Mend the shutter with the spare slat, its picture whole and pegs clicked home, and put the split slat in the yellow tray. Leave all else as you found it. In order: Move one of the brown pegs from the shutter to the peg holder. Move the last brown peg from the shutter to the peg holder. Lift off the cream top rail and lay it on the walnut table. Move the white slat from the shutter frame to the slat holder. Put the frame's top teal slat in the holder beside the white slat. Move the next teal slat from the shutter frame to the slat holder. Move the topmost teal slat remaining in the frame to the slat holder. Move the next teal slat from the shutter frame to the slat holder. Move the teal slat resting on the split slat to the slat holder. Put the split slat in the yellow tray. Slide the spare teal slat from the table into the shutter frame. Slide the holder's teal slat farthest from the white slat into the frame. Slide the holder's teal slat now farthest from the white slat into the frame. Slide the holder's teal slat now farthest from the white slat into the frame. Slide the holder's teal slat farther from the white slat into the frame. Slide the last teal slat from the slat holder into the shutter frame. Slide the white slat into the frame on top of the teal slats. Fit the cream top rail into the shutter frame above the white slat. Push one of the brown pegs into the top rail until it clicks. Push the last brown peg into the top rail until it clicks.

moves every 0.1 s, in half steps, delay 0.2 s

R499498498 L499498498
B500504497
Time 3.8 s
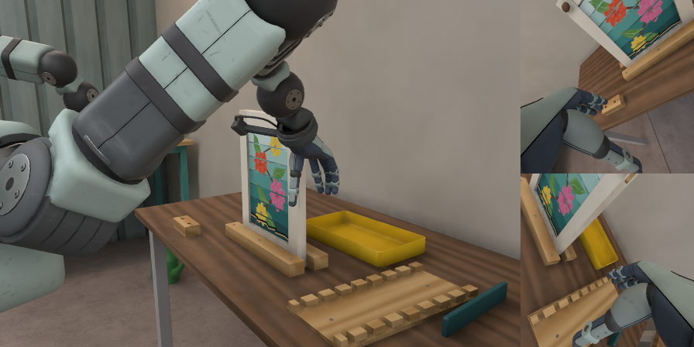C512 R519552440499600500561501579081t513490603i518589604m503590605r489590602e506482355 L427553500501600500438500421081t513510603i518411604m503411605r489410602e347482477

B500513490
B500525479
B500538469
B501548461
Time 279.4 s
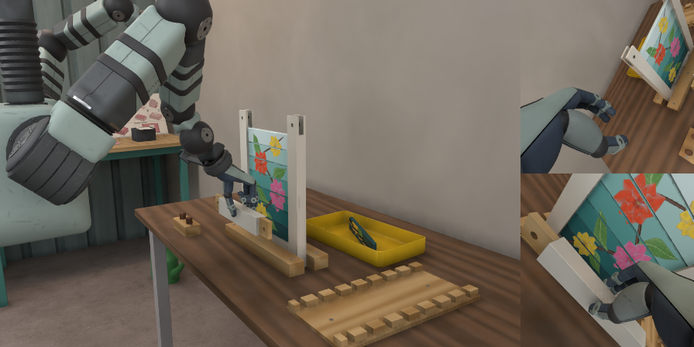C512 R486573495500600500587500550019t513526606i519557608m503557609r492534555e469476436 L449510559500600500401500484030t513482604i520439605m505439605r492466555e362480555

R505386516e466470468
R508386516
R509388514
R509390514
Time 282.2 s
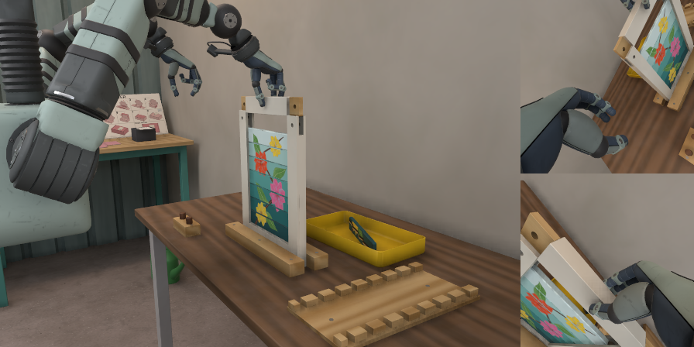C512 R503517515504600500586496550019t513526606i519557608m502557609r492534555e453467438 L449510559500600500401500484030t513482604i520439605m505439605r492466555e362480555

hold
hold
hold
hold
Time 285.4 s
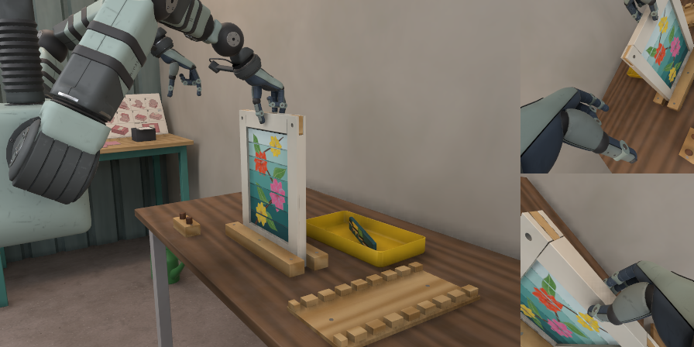C512 R503526515503600501586497550023t513523606i519558608m502558609r492534555e457468436 L449510559500600500401500484041t512497606i513424606m505463562r492466555e362480555

Rt500493499m502504497 Lt500492500i500505500
Rt500492499i502505498m502505497 Lt500491500i500505500
Rt500494500i502504499m502505499 Lt500491500
Rm501503499 Lt500499499i500506499
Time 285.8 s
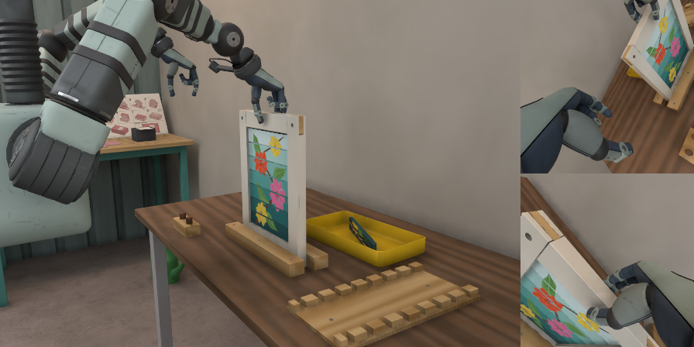C512 R504526515503600501586497550031t513518605i518562607m503562607r492534555e457468436 L449510559500600500401500484029t513491605i513436606m505463562r492466555e362480555

Rt500499500 Lt500501500i500501500
Lt500499500
R498486496 L504510498500504500500i500501500
R498462496i500499500 L510530503500508500500t501493499i501506499m500500499r500500498
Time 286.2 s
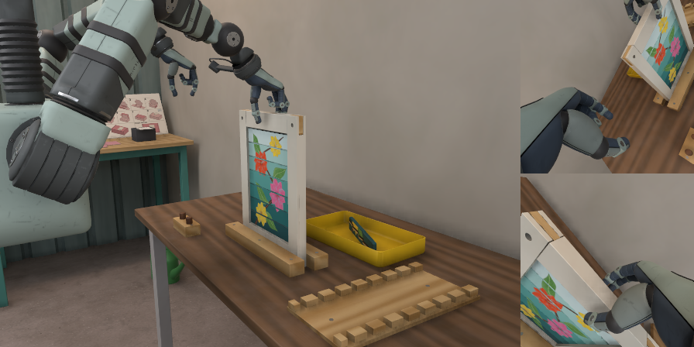C512 R504526515503600501586497550041t512513605i520566606m505566605r492534555e457468436 L449510559500600500401500484022t513486604i513441605m505464562r492466555e362480555

R504446481 L520556510500516500500t500497500i499500500m500500501r499500500e514534532
R514442453 L528580516500522500500i500498500m500500501r500500501e521548543
R527454423 L533592519500524500500m500500501r500500501e523550539
R534472403500500503500 L534596518500526500500
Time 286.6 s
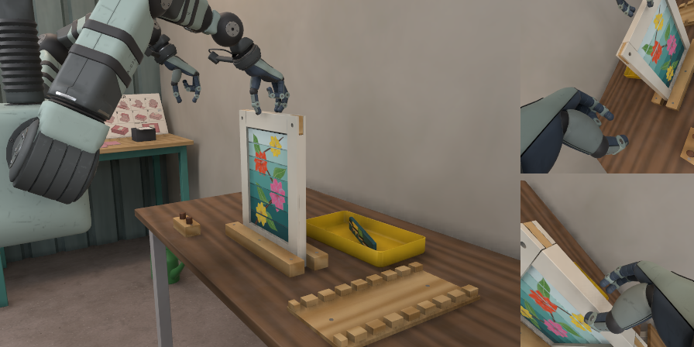C512 R504519514503600501586497550040t513513604i520566606m505566605r492534555e455467435 L451516560500600500401500490016t513482604i513443605m505464562r492466554e363483558

R536484393499502504500e523492418 L535598516501528498500
R535488392 L536598519501528498500
R535494394499500502500 L533598522500528500500
R537500396498500503500 L533598522500528500500
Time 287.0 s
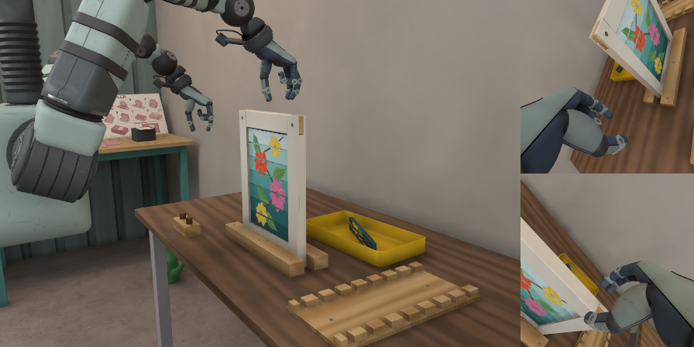C512 R511512495502600501587498550040t513513604i520565606m505566605r492534555e457463419 L459537565499600500400499509018t513482605i513439605m505464563r492466556e368493565

R537508396 L535598520501528498500
R538518397 L535598520501526498500
R539528400e520524425 L533596519500526500500
R539532400e531540424 L533592519500526500500
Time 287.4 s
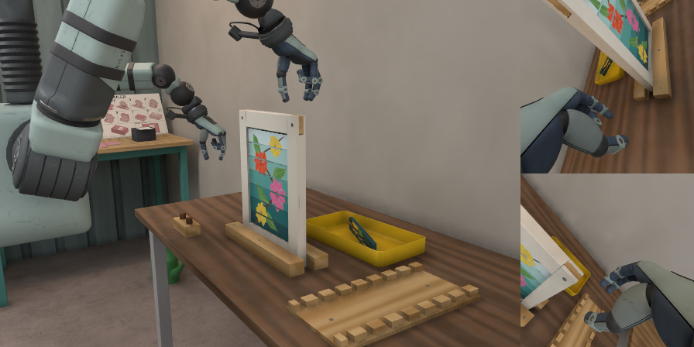C512 R519512473500600501587500550040t513513604i520565606m505566605r492534555e460464401 L467558570499600500405499530018t513482605i513439605m505464563r492466556e377500569

R538534401e541554424 L528580516501522498500
R537534406e543562427 L522558511501516498500
R529530420e537556443 L511534505500510500500
R522522437e524542461 L503514502
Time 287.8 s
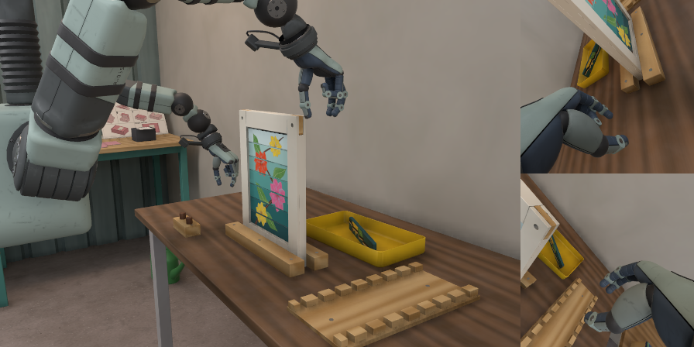C512 R527519453500600501587499550040t513513604i520565606m505566605r492534555e466472384 L474578575499600500412499547018t513482605i513439605m505464563r492466556e390507570

R511512461e511522481
R503504485e505508496
hold
hold
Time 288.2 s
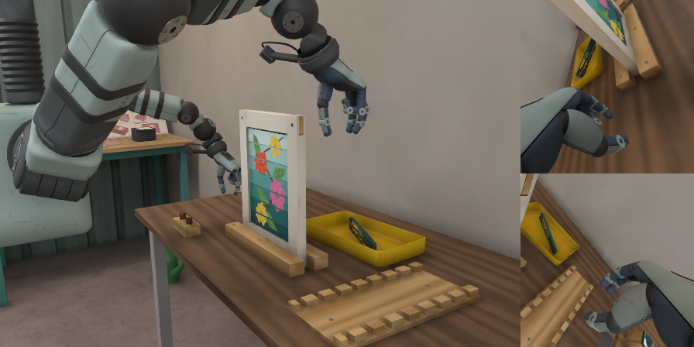C512 R533524439500600501587499550040t513513604i520565606m505566605r492534555e470481373 L476583575499600500414499551018t513482605i513439605m505464563r492466556e394510570

hold
hold
hold
R496498499
hold
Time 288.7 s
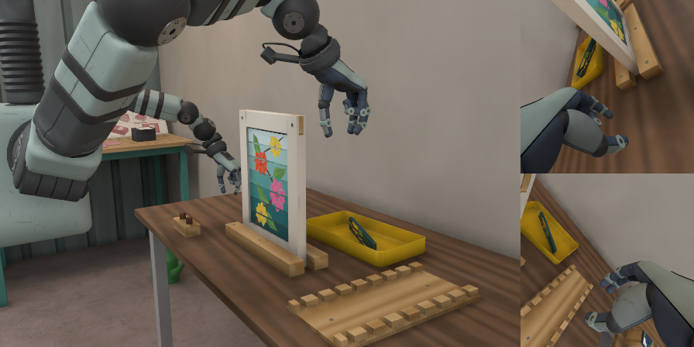C512 R533524439500600501587499550040t513513604i520565606m505566605r492534555e470482373 L476583576499600500414499551018t513482605i513439605m505464563r492466556e393510570

hold
hold
B496500500
B485500500
B470500500
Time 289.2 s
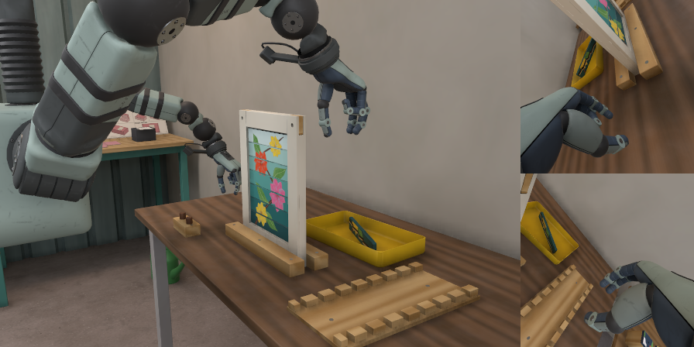C512 R533524439500600501587499550040t513513604i520565606m505566605r492534555e470482373 L476583576499600500414499551018t513482605i513439605m505464563r492466556e393510570

R489494495500500500500 B456501500
B446501500
B443501500
B446501500
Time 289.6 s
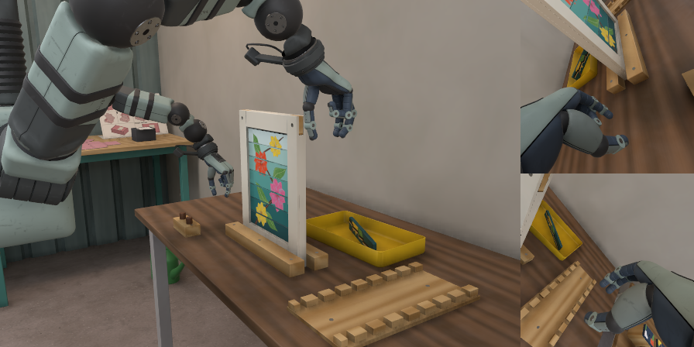C512 R524524434500600500587500550040t513513604i520565606m505566605r492534555e460482367 L467583571499600500414499551018t513482605i513439605m505464563r492466556e383509564

B454501500
L506504502500500500500 B467500500
B483500500
hold
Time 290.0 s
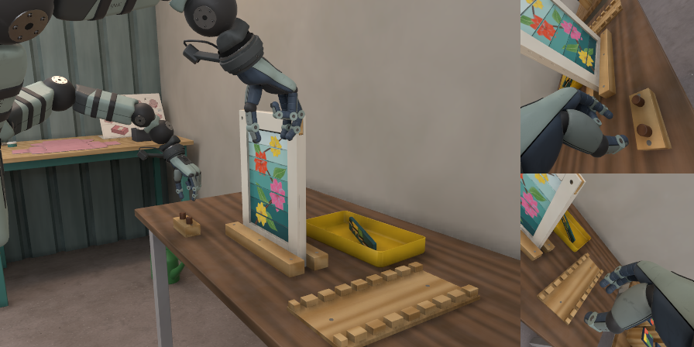C512 R502524422500600501587500550040t513513604i520565606m505566605r492534555e440481357 L445582559500600500414499551018t513482605i513439605m505464563r492466556e364510553

hold
hold
hold
hold
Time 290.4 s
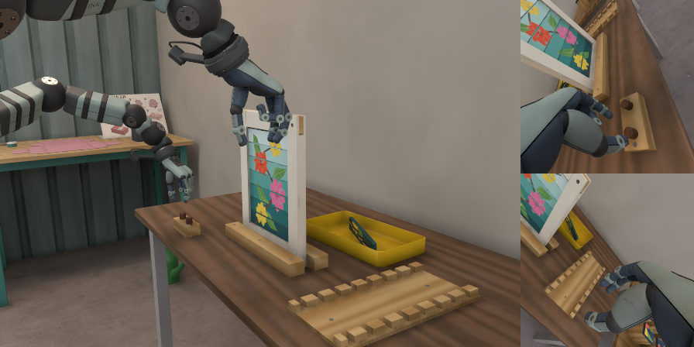C512 R499524421500600500587500550040t513513604i520565606m505566605r492534555e437481355 L442583557500600500414499551018t513482605i513439605m505464563r492466556e360510551

hold
hold
hold
L498500499
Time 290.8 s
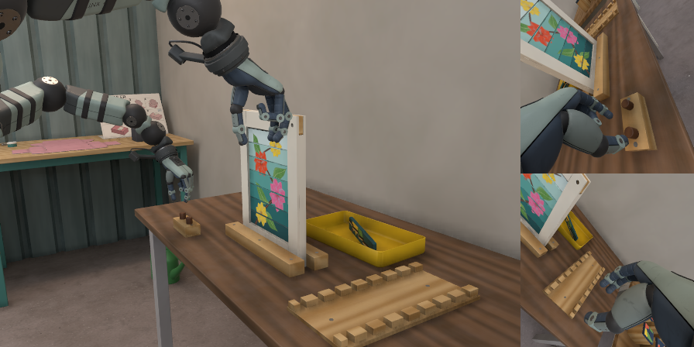C512 R499524420500600501587500550040t513513604i520565606m505566605r492534555e437481355 L442582557500600501414500551018t513482605i513439605m505464563r492466556e359510551

L498498499
L498506499
L500520500
L500534503
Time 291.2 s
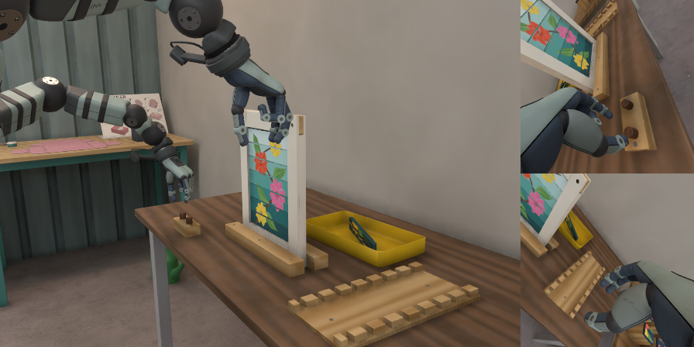C512 R499524421500600500587500550040t513513604i520565606m505566605r492534555e437481355 L442583557500600500414499551018t513482605i513439605m505464563r492466556e359510551

L502542504
L500540500498500499500
L498532499
L498520499
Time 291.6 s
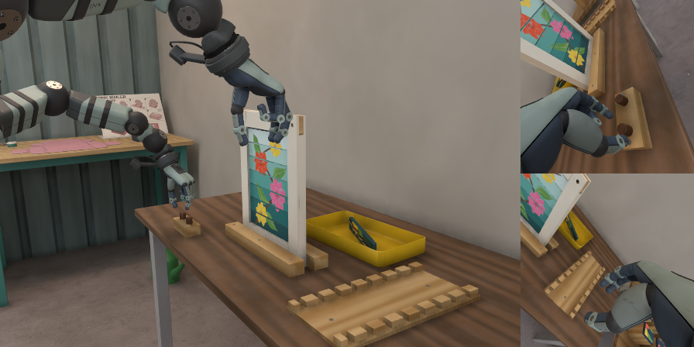C512 R499524421500600500587500550040t513513604i520565606m505566605r492534555e437481355 L443589558500600500414499551018t513482605i513439605m505464563r492466556e361513552

hold
hold
Lt500498500
Lt500495500i500503500
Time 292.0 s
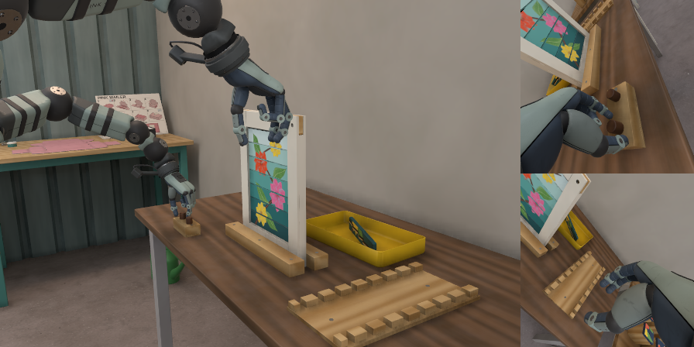C512 R499524421500600500587500550040t513513604i520565606m505566605r492534555e437481355 L443594558500600500414500551018t513482605i513439605m505464563r492466556e362516552

Lt500494500i500504500
Lt500494500
Lt500495500i500504500
Lt500495500i500504500
Lt500495500i500504500
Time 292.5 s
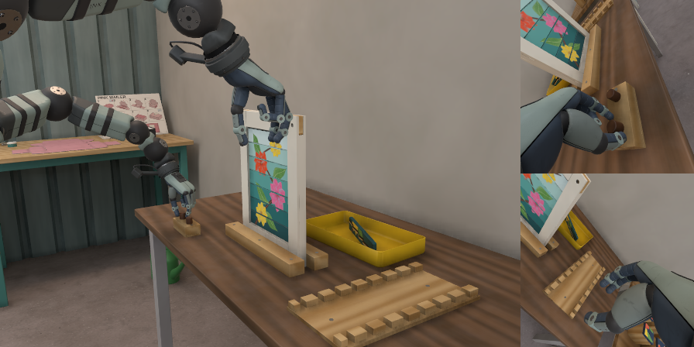C512 R499524421500600500587500550040t513513604i520565606m505566605r492534555e437481355 L443594558500600500414500551011t513477605i513442605m505464563r492466556e362516552

Lt500495500i500504500
Lt500497499i500502499
Lt500493497i500507498m500500498r500500499
Lt501489495i502511496m500500497r500500497
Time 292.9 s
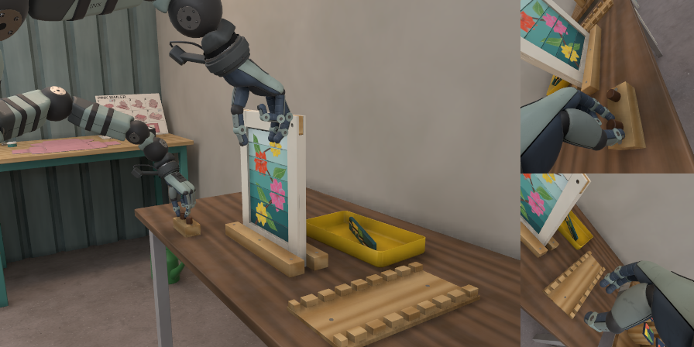C512 R499524421500600500587500550040t513513604i520565606m505566605r492534555e437481355 L443594558500600500414500551006t513473605i513445606m505464563r492466556e362516552

Lt501488495i502512496
Lt501488496i502512496m500500497
Lm500500497r500500498
Li502512496r500500498
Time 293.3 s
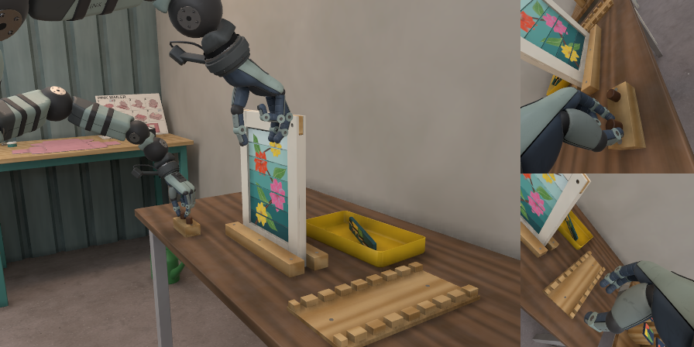C512 R499524421500600500587500550040t513513604i520565606m505566605r492534555e437481355 L443594558500600500414500551004t513471604i513446605m505463560r492466553e362516552

Lt501487496m500500497r500500498
Li502513496r500500498
Lm500500497r500500498
L497500500r500500498
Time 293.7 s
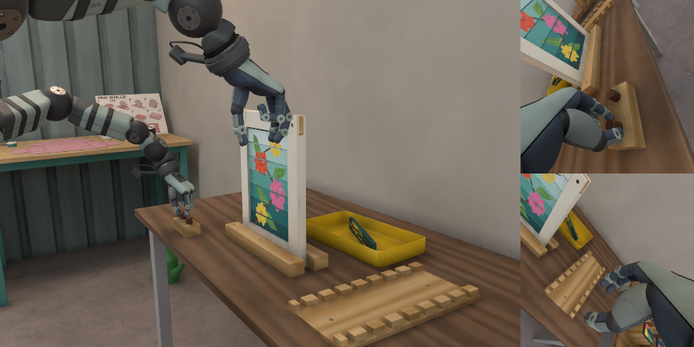C512 R499524421500600500587500550040t513513604i520565606m505566605r492534555e437481355 L443594558500600500414500551004t513471604i514447605m505463557r492466551e362516552

hold
Lm500499498r500499498
L500498500
hold
